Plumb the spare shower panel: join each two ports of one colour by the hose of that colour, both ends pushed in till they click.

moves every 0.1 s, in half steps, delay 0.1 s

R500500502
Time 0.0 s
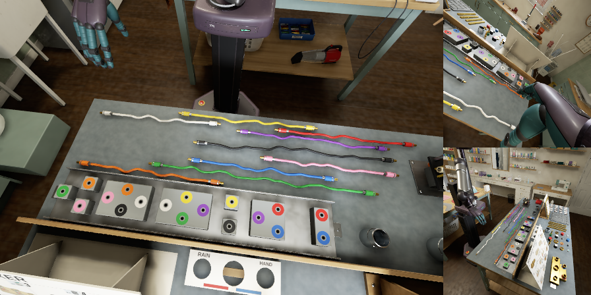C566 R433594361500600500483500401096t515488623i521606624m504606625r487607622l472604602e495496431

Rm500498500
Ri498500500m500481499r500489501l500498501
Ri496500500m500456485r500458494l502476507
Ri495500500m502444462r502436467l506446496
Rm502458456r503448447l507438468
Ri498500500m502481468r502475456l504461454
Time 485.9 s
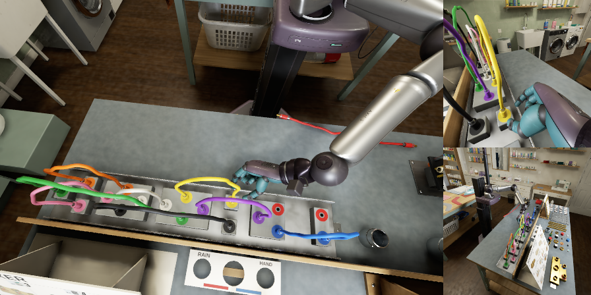C566 R516645281456578456429500570016t517525624i515569625m506543568r490541561l478540556e618572340

R510490566530452478500m500500505r500500502l500500502
R503494560534446479500t499500500m500500502r500500502
R500496555536444479500m500500501r500499503l501499502
R497496551537444482500t500509498i501491498r500499501l501499501
R496496546538444486500t500503500i500497500r500499501
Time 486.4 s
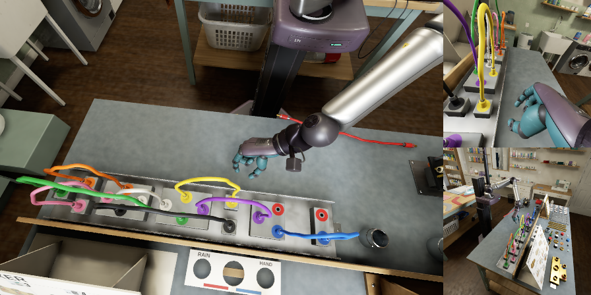C566 R519644294485592465408499539015t515525624i515569625m506543573r490541565l479539559e615547342

R494496544539444491500t501513497i501487497m500500499r500500499l500500499
R494498542541446493500t500497501i499503501m500500501r500500501l500500501
R494498542542446497500t501511497i502488496m500500499r500500499l500500499
R495500540541446499500t499494502i499506502m500501501r500500501l500500501
R497500540540444503500
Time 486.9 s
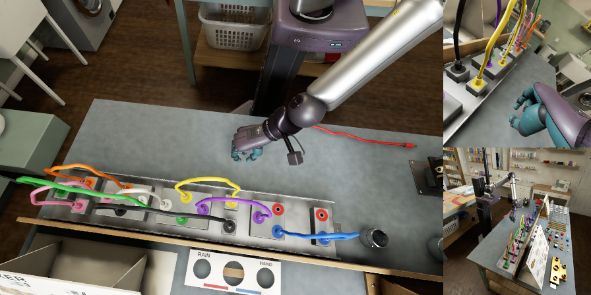C566 R519644304499600491400499498000t516535622i517558623m507543573r490540565l479539559e601530343

R497500538539444507500
R499500541539444511500
R501500541538446513500
R500502543537446517500
R502502544534446520500
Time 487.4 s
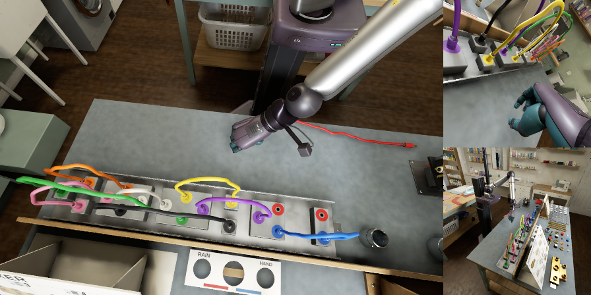C566 R518644314490598520410500457011t515528624i515565626m507544574r490540566l478539560e598526345

R502502546534446522500
R504502546532446524500
R503504550529446527500
R502506554526444531500
R503508558521446536500
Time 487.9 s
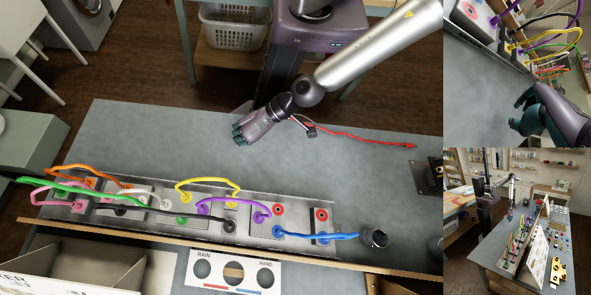C566 R518644324462587533435500424011t515528625i515565626m507544574r490540566l478539560e612535346

R502508562514446538500
R502510564508450539500
R500510564504454536500e605732606
R496518552500470525500e563684592
R494526542e526622564
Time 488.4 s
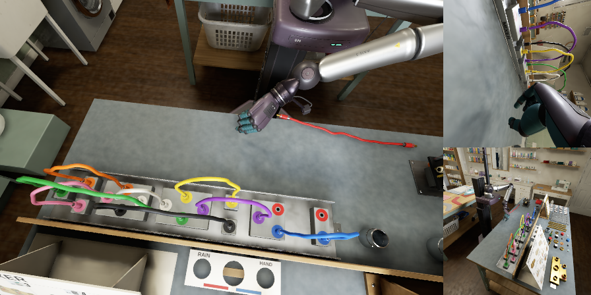C566 R518646337430569519468494405011t515528625i515565626m507544574r490540566l478539560e640576360

R494524525
hold
hold
hold
hold
B499503500
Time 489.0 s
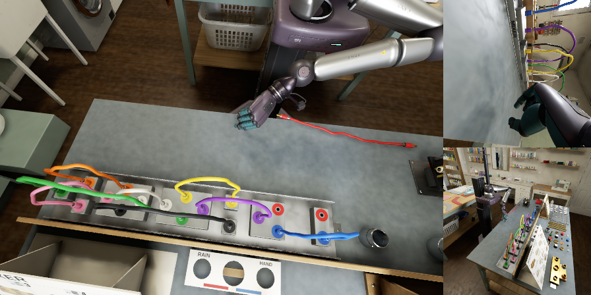C566 R517650340427567516472493404011t515528625i515565626m507544574r490540566l478539560e644592368

B495513500
B489526500
B483539500
B480549501
R502498502 B478554501
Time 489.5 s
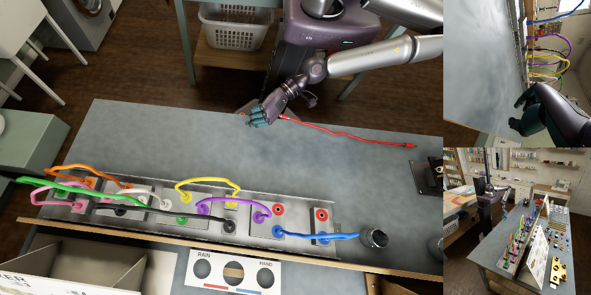C566 R530650344428567516472493404011t515528625i515565626m507544574r490540566l478539560e654592371

B478555501
B479552500
B482545500
B485534500
B491522500
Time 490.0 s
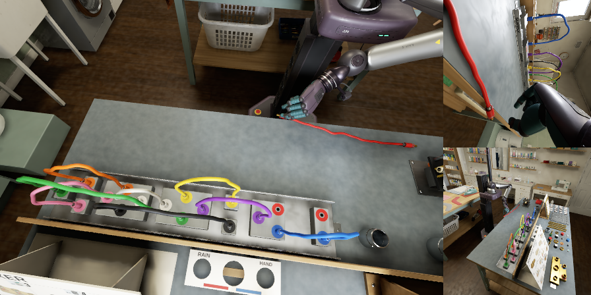C566 R559649352427567516472493404011t515528625i515565626m507544574r490540566l478539560e684592379

B496509500
hold
hold
hold
hold
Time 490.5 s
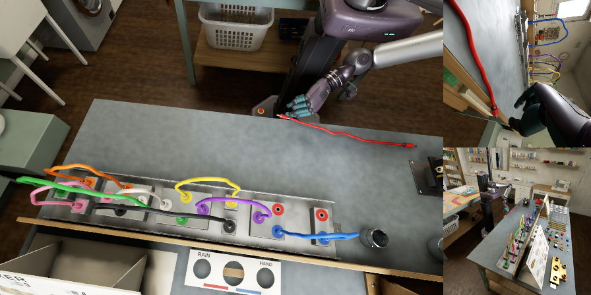C566 R562650353428567516472493404011t515528625i515565626m507544574r490540566l478539560e689592380

hold
hold
hold
hold
Re497476485
Re489454469
